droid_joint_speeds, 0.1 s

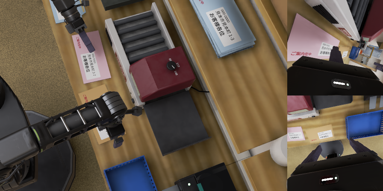R joints -86 14 -82 105 -6 75 6, 434 -198 1067, 0 0 -100, 0 -100 0, 110. L joints 51 37 30 104 22 48 -36, 517 194 866, 19 -78 -60, 3 -61 79, 0. Torso joints 531. Camera 297 -461 2302, 22 25 -94, 90 -41 10

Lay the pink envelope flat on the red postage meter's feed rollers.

[0.01, 0.00, 0.01, 0.00, 0.00, 0.00, 0.00, 0.00, 0.17, 0.07, -0.04, 0.17, 0.11, -0.18, -0.07, 1.00, 0.000]
